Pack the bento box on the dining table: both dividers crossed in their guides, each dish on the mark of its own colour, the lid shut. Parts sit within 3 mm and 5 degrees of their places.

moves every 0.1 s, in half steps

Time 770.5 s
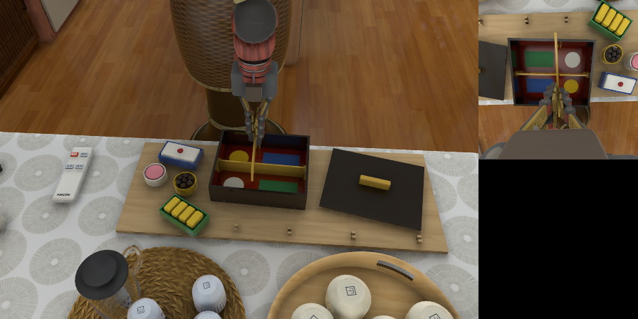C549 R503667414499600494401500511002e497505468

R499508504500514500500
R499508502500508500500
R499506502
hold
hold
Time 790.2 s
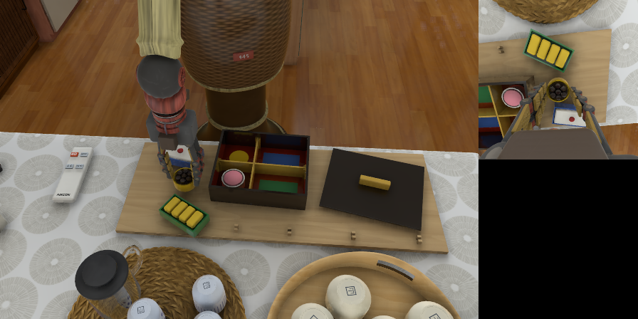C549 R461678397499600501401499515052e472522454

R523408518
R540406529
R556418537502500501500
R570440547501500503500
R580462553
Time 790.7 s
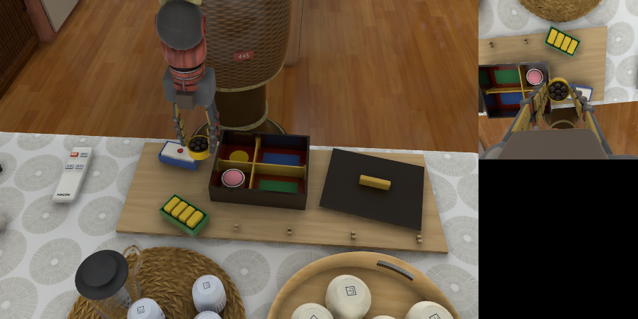C549 R473659405498600500401498515052e480506466

R586490560501500503500
R585512557501500503500
R573536550
R556550539502498501500
R535552527
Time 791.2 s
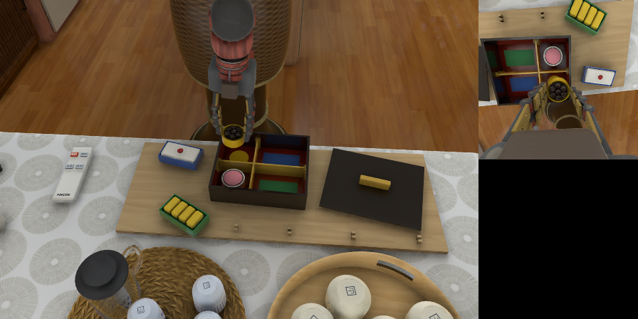C549 R491666417495600501401495515052e491504469

R518546516500500500500
R506532507
R500520504
R500506500
R499502502
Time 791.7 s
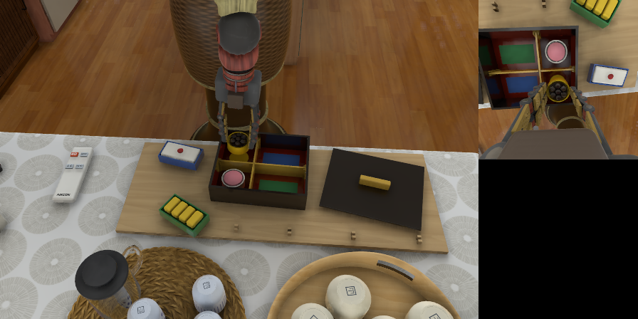C549 R493672418495600501401495515052e493510465

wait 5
R497496501
hold
R497496501
hold
hold
R497510501
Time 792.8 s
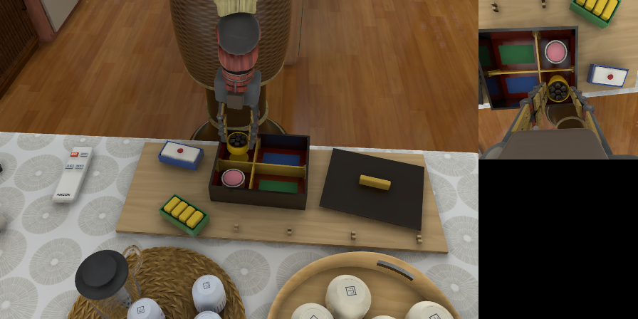C549 R492673418495600501401495515052e493510465

R499524502
R499534502
R500532500500500500500
R499522502
R499512502
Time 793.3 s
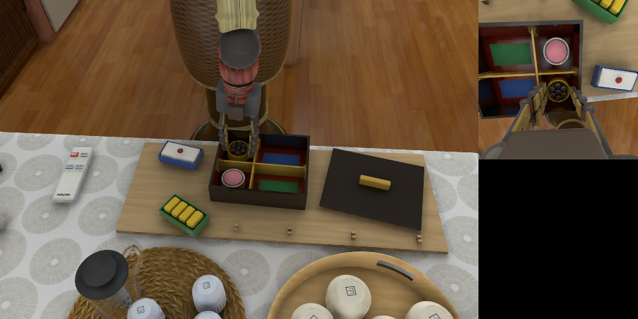C549 R492680418495600502401495515052e493515461

R499504504
R499500502500500500510
R499498502500500500504
hold
hold
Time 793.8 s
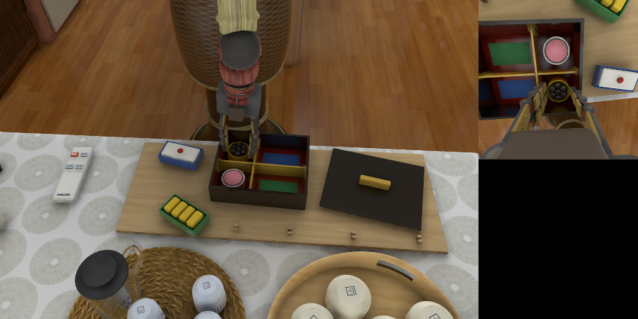C549 R493681418495600502401495515053e493516460

hold
hold
hold
hold
R499490502
R499482502
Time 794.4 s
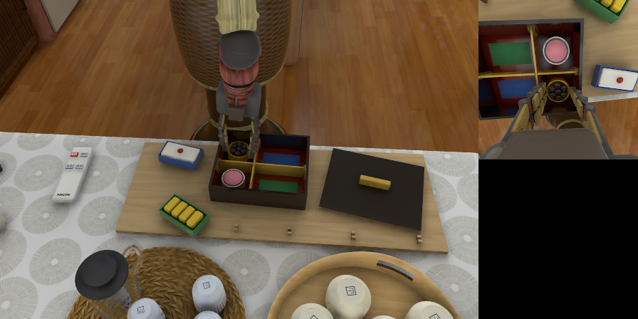C549 R493680418495600501401495515056e493516460

R497470501500496500500
R496460499501490498500
R488446487501478498500
R479434472501470498514
R467434459503464499500
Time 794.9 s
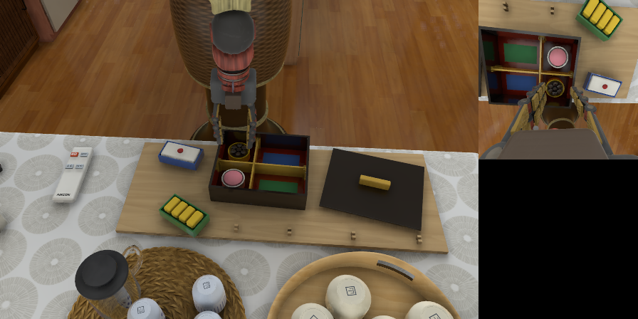C549 R490668414496600501400496499057e491509465

R459444447503462499500
R454460437501460498500
R451470433501460498500
R449480433501460498500
R448488430500460500500
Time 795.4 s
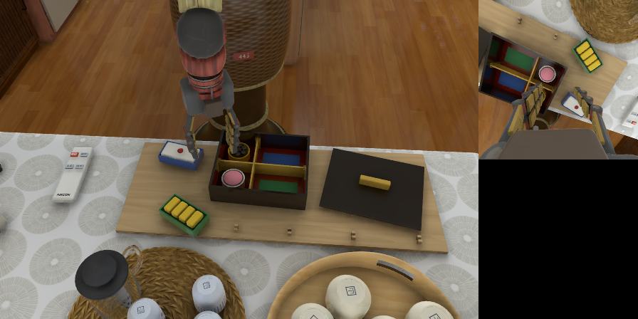C549 R478660398498600502406498465070e485508463

R447498432500460500500
R450504431498460499500
R452512436498460499500
R455520439498460499500
R459530445498462499500
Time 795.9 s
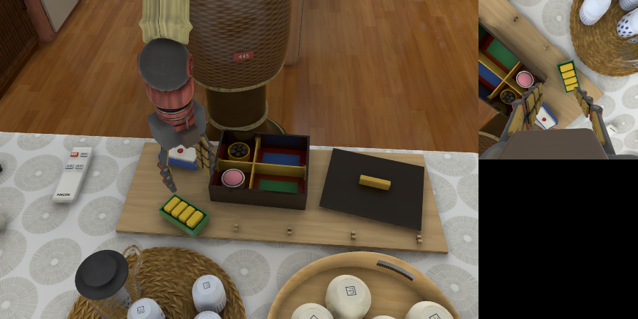C549 R466664381499600501424500435070e477517454

R466536454498464499500
R478540470498468499500
R488536482498474499500
R496528494498484499500
R500520500497492501500
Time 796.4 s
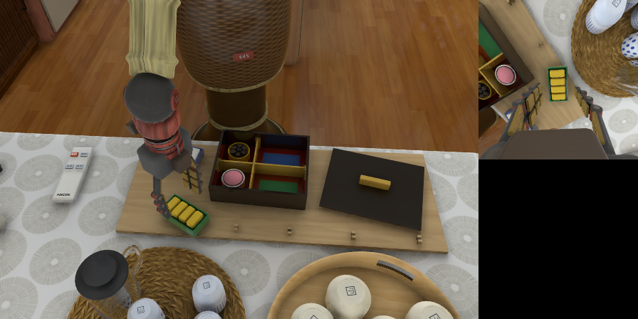C549 R461673374500600501441501420071e473528447

hold
hold
hold
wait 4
R504496501
hold
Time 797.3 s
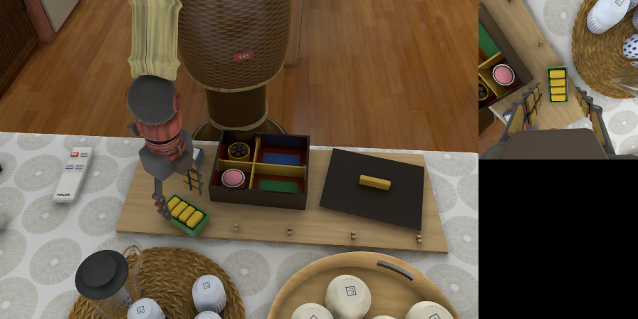C549 R461675375499600500441500419071e474529447

hold
hold
R501512503
R501528503
R503536503501500498500
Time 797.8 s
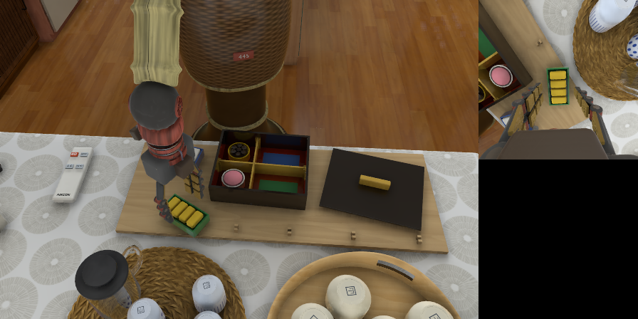C549 R462679375499600501441500419071e474531446

R502528501
R501518503
R501510503499500502480
R501504503
hold
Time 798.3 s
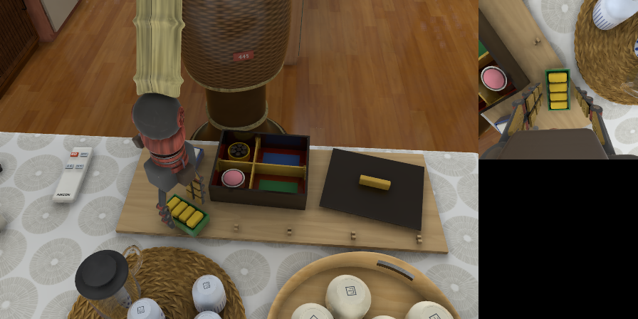C549 R462683374499600501441500419071e473535444

R501498503
R501498503
hold
hold
hold
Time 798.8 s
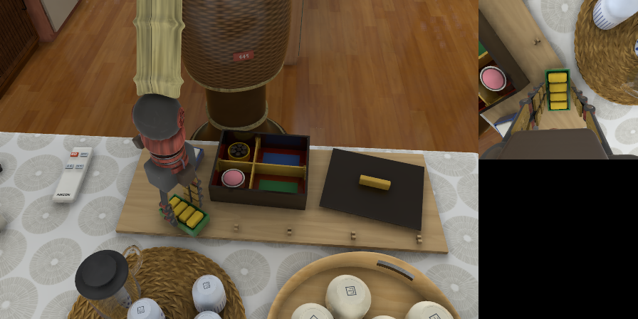C549 R462683374499600501441500419054e473535444

hold
hold
R501472503
R503444503
R509410504498498499500
R520396508500496500500
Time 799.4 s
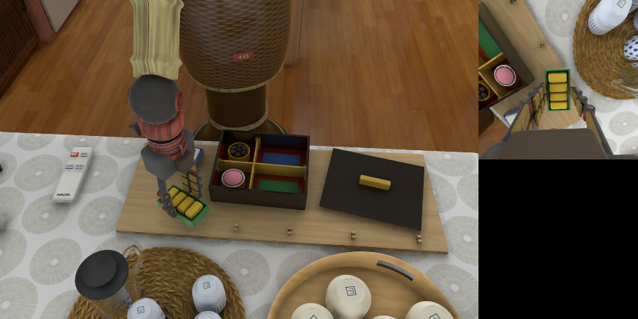C549 R463672375500600500442500419054e474528447

R545400516499488502500
R572418524500482504500
R596444534500476504500
R606464537500474504500
R609484539500472504500
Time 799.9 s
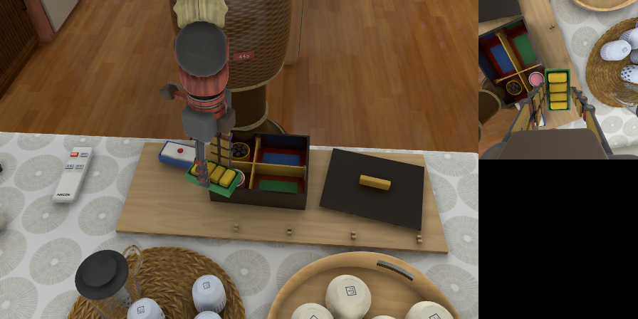C549 R483657382496600499457497410054e486513456

R609496539500472504500
R609510539500474504500
R606522537500474504500
R596536534501476503500
R583544529501478503500
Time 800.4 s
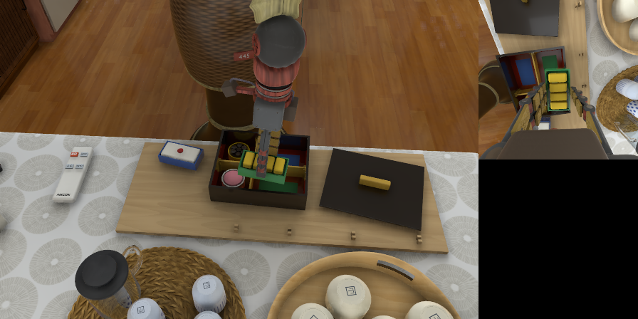C549 R509662390492600498479496402054e502512459

R560550524499484502500
R535548516500490500500
R514536508
R501524503
R497510501
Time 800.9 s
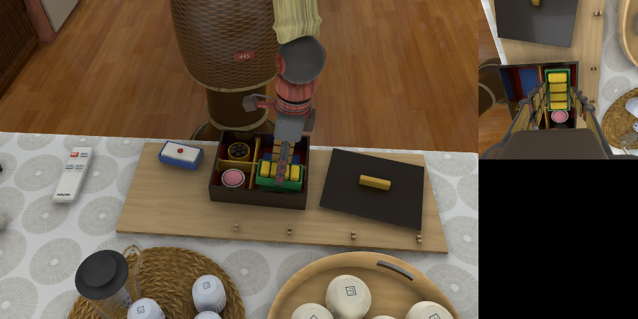C549 R516673393491600498485497401054e508519456

hold
hold
hold
hold
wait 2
R496496500
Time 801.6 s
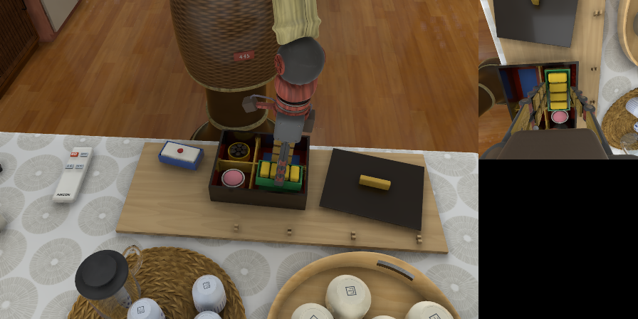C549 R516673393491600498485496401054e508519456

hold
R496496500
hold
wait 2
R499510502
R499524502499498502500
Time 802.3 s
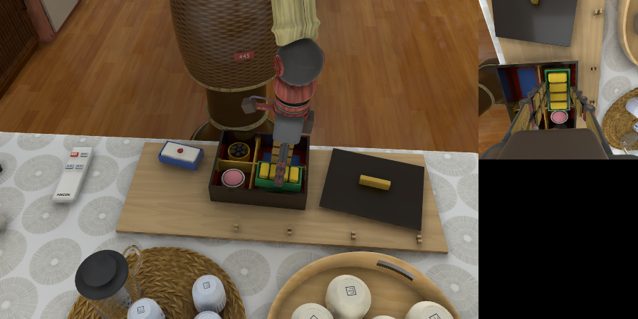C549 R516674393491600498485496401054e508519456

R499532502
R499528502
R499520502
R497512503
R497504501
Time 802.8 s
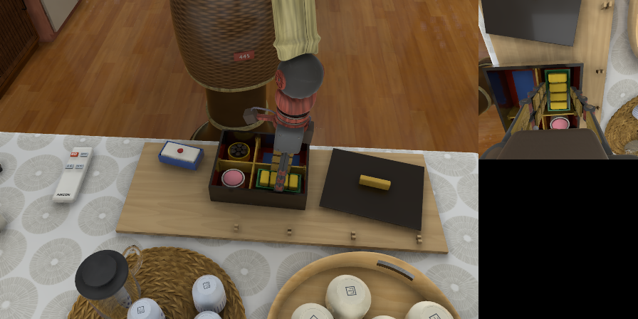C549 R516680393490600497486496401054e509524453

R497498501500500500510
R497498501500500500504
hold
hold
hold
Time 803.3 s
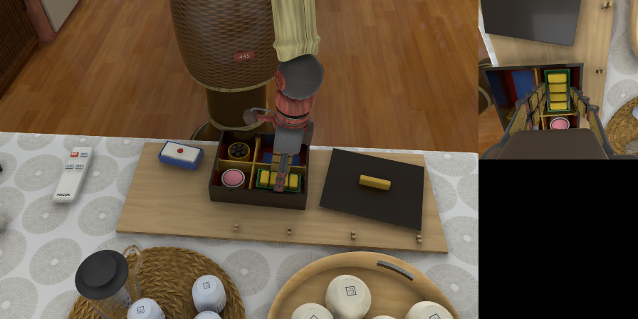C549 R516681393490600497486496401059e509525453

hold
hold
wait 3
R497490501
R497482501
R492470503
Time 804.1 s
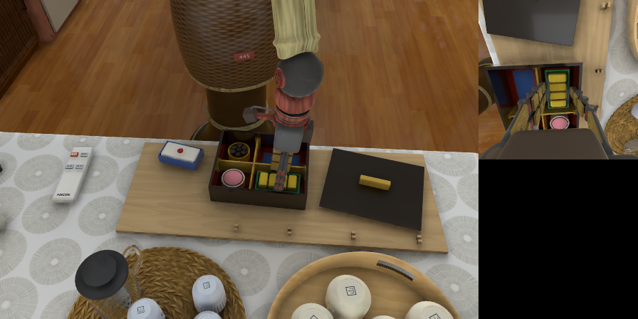C549 R516679393490600497486496401058e509524453

R484462509499502497500
R455456521499504497500
R424456534501508496513
R401464545501508496500
R391476547502510494500
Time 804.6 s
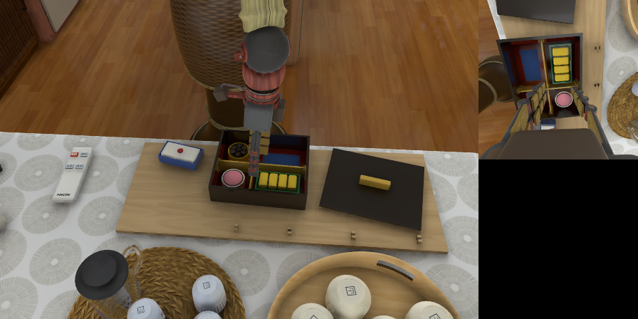C549 R500670400493600498481496402060e500514459

R390488551501510496500
R390494551503510497500
R390500551503508497500
R391502547501510496500
R395508549501510496500
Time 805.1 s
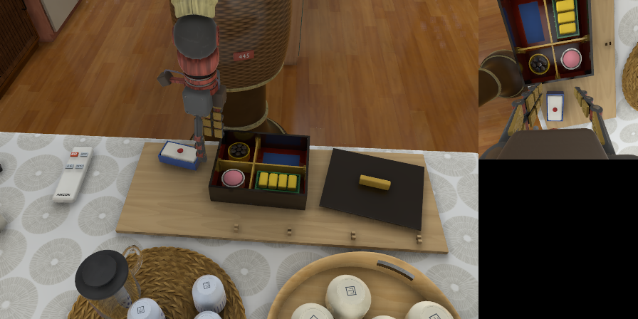C549 R473670412498600499472499404071e482509464

R401510545501510496500
R416512538503508499500
R436512531
R462514519502502501500
R483514510500502500500
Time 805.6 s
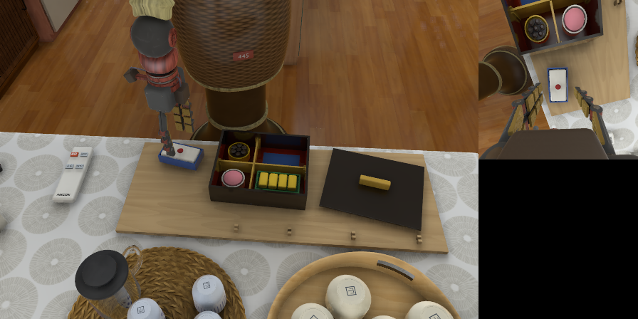C549 R456674419500600501468501405071e469511465

hold
R499500502
hold
hold
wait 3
R506498502
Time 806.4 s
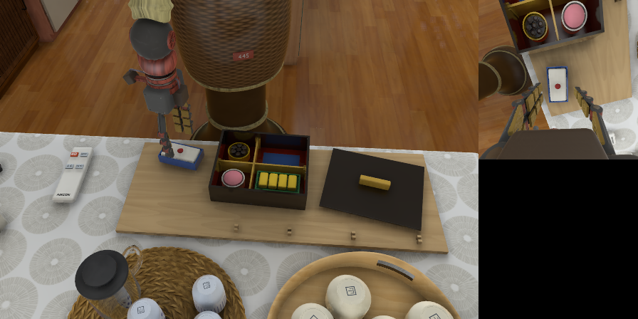C549 R455674419500600501467501406071e468512465

hold
hold
R501496503
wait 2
R503512503
R503526503
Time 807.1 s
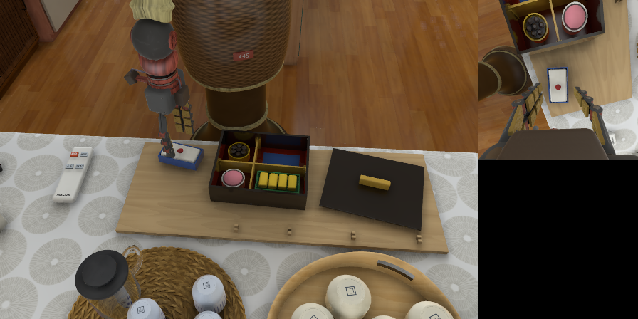C549 R456675419500600501467501406071e468512464

R503534503
R500528500
R501520503
R501512503499500502480
hold
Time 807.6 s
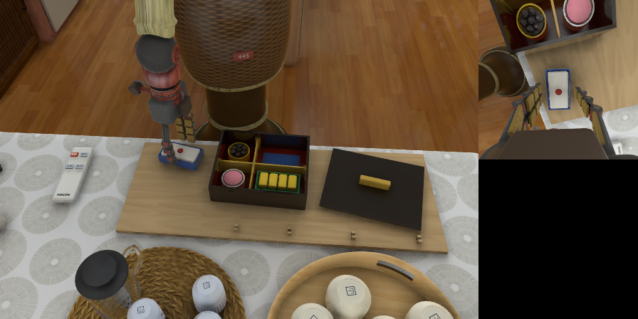C549 R456682419500600501467501406071e468517461

R501500503
hold
hold
hold
hold
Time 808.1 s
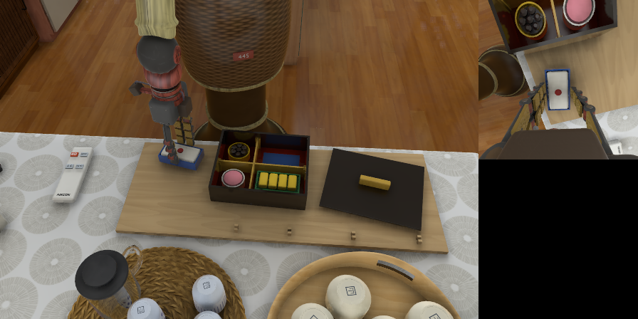C549 R456683419499600501467500406054e468518461

hold
R501472503500500500496
R504444501
R516412498500498500500
R534400501
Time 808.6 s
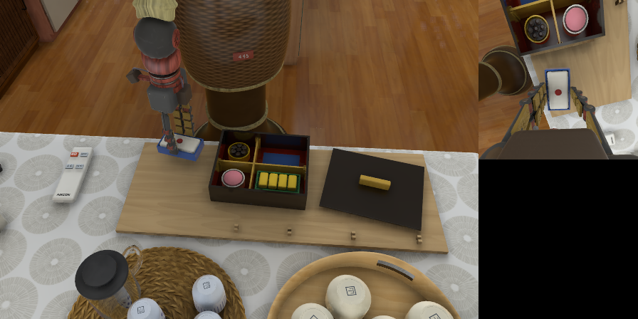C549 R458671419499600500468500405054e470511465

R562404496501494503500
R587422493503492503500
R608450493503490503500
R616472490504490501500
R620492491504490501500
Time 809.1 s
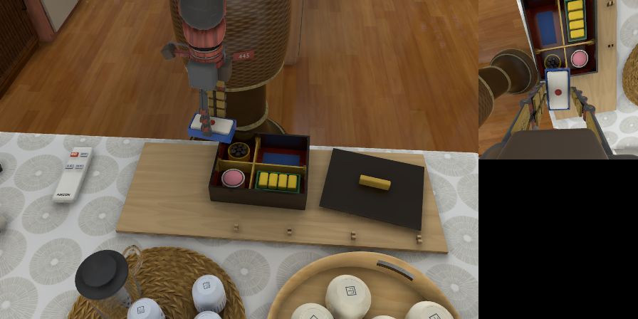C549 R481658417496600503475501403054e484500472

R618502491504490501500
R617514492504490501500
R615524492502490501500
R611534492502492501500
R599540494502492501500
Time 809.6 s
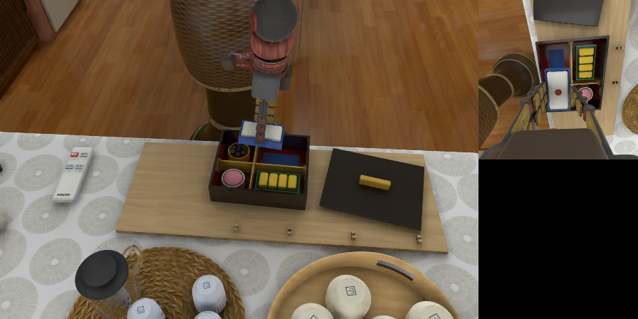C549 R509663415492600505482503402054e502505468

R577542496502494501500
R553542497
R529534498501498498500
R510524502
R500510500
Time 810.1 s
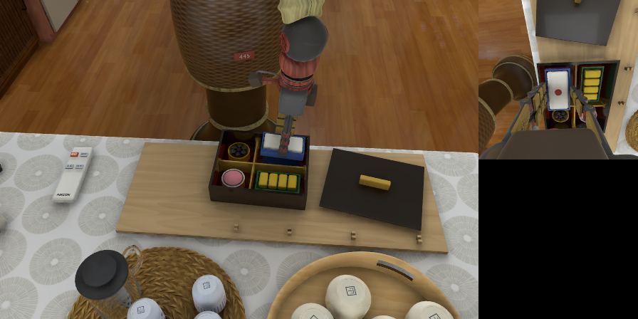C549 R519672414492599506485505401054e510513463

hold
hold
hold
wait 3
R495496502
hold
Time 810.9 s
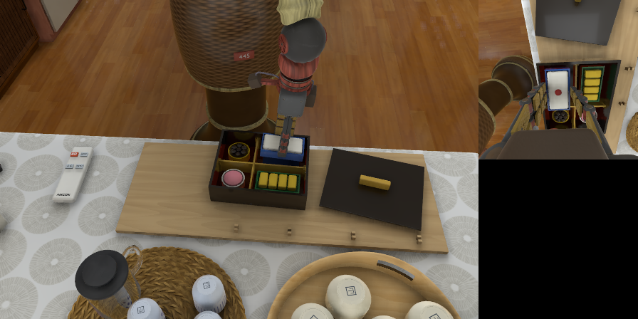C549 R519673414492600506485505401054e510513462

R496496500
hold
R497496501
hold
R497504501498500499500
R497516501497500497500
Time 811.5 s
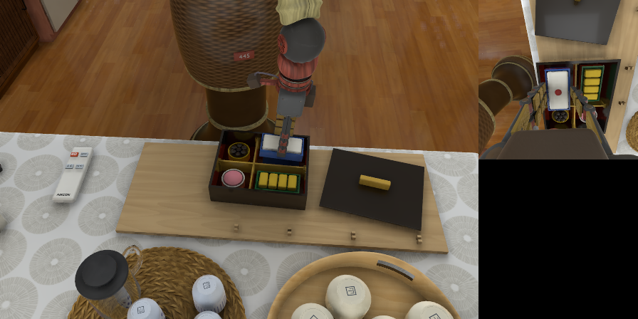C549 R519673414492600505485504401054e510514462

R497528501
R497530501
R497526501
R497516503
R497506501
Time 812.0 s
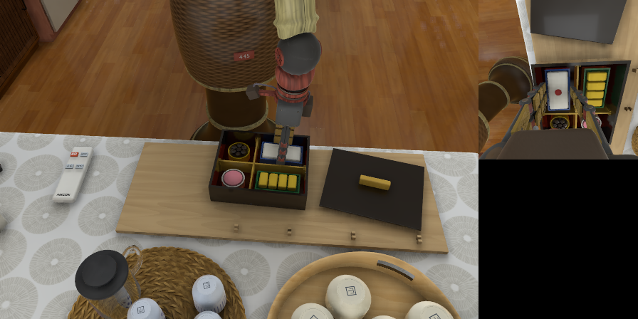C549 R519680413493600505485504401054e510518459

hold
R499498502500498500510
R499498502500498500504
hold
hold
hold
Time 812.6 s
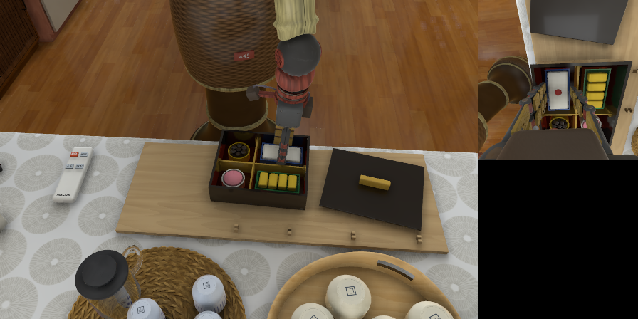C549 R519681413493600505486504401054e510519459

hold
hold
hold
hold
R499490504
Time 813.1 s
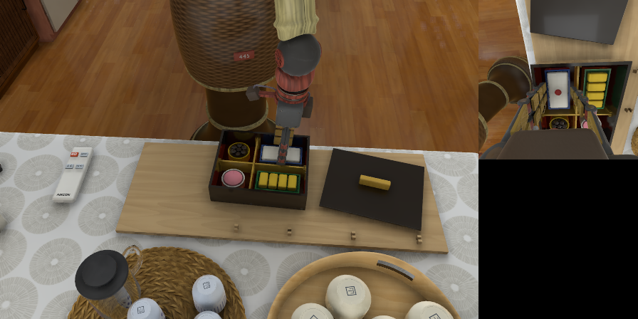C549 R519681413493600504486503401057e510519459

R499482504
R499470502
R502456501
R516432493498502499500
R534416485499504497472
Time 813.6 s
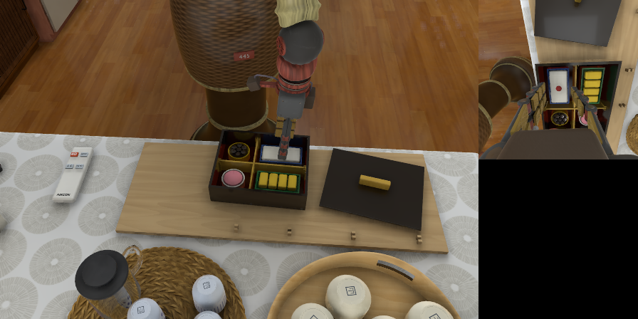C549 R520672413493600504485503401058e510513463

R562422473499508497500
R587442465499510497500
R602474459499510497500
R608494455498510495500
R606514456498510495500
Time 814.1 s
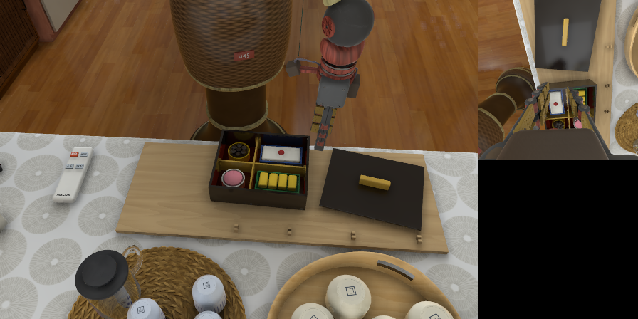C549 R541661404495600503478502403036e519511465

R602522459496510494500
R599532462496510494500
R592536463496510494500
R576536470497508497500
R557532475497506497500
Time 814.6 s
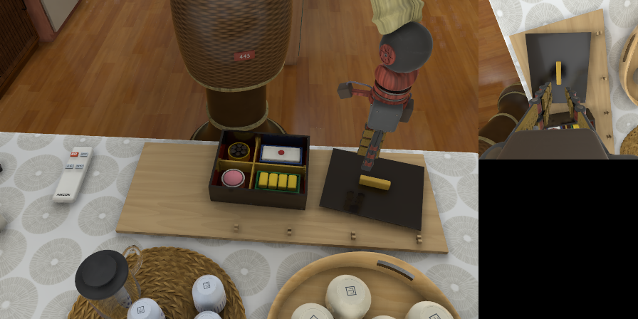C549 R565669394498600501470501405030e532524459

R533526487
R513520494
R503510499
hold
hold
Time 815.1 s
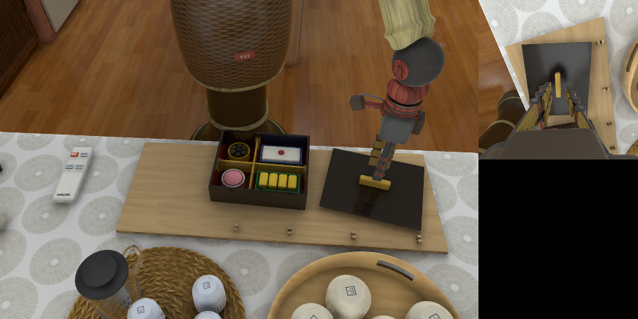C549 R570674392499600501469500405030e535529457

hold
hold
R499518502498502499500
R501540503
R501552503
R500542500501500498479
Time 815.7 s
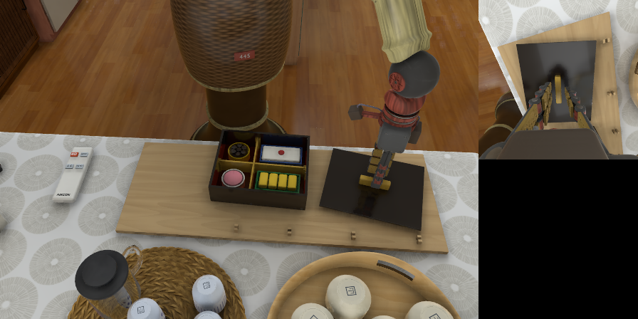C549 R571682392499600500468500405030e536534455

R497528501
R495514502
R497502503
hold
hold
